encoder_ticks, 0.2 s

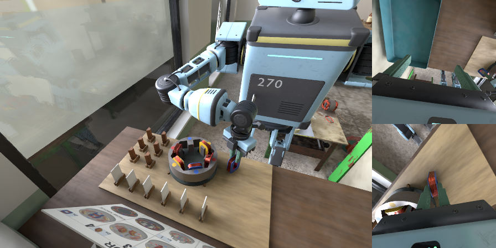R joints 85 35 -86 118 -106 91 -66, 369 -119 943, 0 0 -100, 53 85 0, 19. L joints 116 45 -77 70 -88 115 -154, 530 371 1229, 0 0 -100, 0 -100 0, 110. Torso joints 498. Base. Camera 840 -101 1474, -71 -33 -63, -39 92 -5
3014,2447,1064,3387,847,3084,1296,19,3367,2565,1176,2847,1044,3354,299,110,498,0,0,2048

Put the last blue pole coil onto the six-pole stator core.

3034,2448,1082,3398,876,3104,1303,10,3367,2565,1176,2848,1044,3355,300,110,498,0,0,2048
